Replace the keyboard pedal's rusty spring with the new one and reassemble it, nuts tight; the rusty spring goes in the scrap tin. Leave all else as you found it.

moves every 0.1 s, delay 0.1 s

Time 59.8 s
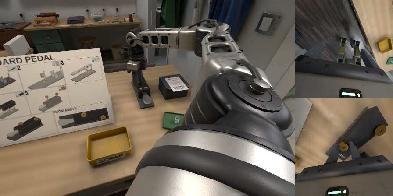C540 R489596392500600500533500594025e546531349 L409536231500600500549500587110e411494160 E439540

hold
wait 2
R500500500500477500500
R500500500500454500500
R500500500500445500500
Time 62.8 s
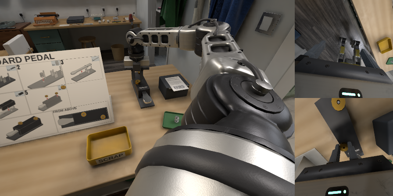C540 R489595392500600500599500514024e546530349 L409536231500600500549500587110e411494160 E439540

R501500499500448500511
R501500499500467500500
hold
hold
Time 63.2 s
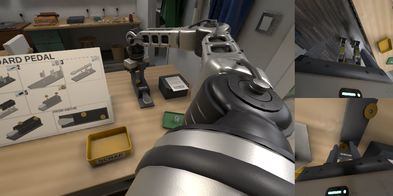C540 R489595392500600500574500568035e546531349 L409536231500600500549500587110e411494160 E439540

R499500500500504500500
R500500500500523500500
R500500500500544500500
R500500500500554500500e499497499
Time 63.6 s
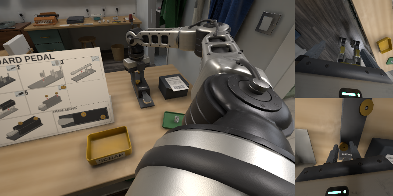C540 R489596392500600500587500549035e546531349 L409536231500600500549500587110e411494160 E439540

R500500500500555500500
R499499500500556500500
R500500500500556500500
R500500500500556500500
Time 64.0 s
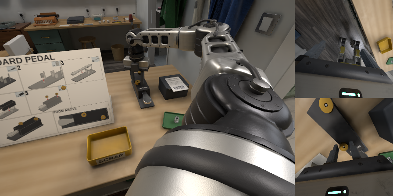C540 R489596392500600500592500460035e546531349 L409536231500600500549500587110e411494160 E439540

R500500500500556500500
R500500500500556500500
R500500500500555500500
R500500500500555500500e500497500 Le501500500
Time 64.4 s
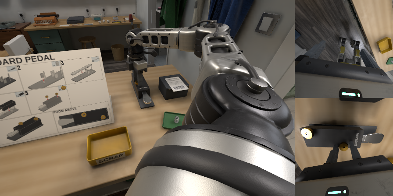C540 R489596392500600500542500409035e546531349 L409536231500600500549500587110e411494160 E439540

R500500500500556500500
R500499500500556500500
R501500500500556500500
R500500501500556500500
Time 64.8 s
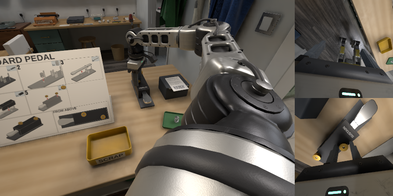C540 R489595392500600500452500412035e546530349 L409536231500600500549500587110e411493160 E439540

R500501500500556500500
R500500500500556500500
R500500500500556500500
R500500500500555500500e499497500
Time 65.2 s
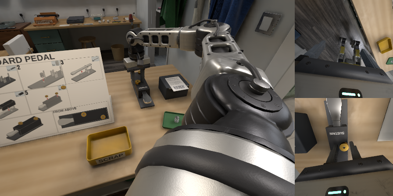C540 R489596392500600500406500466035e546531349 L409536231500600500549500587110e411493160 E439540

R500500500500555500500 Le498503500
R499500500500556500500
R500500500500556499500
R500500500500556500500e499496500 Le500500500
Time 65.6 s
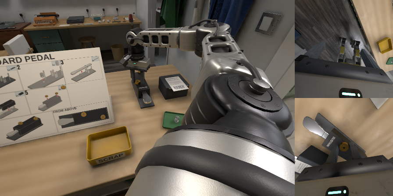C540 R489596392500600500411500546035e546531349 L409536231500600500549500587110e411494160 E439540

R500500500500556500500
R500499500500556500500
R500500500500556500500
R500500500500555500500
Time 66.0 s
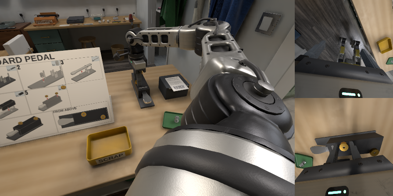C540 R489595392500600500474500597035e546530349 L409536231500600500549500587110e411494160 E439540

R501501500500552500500
R500500500500533500500
hold
hold
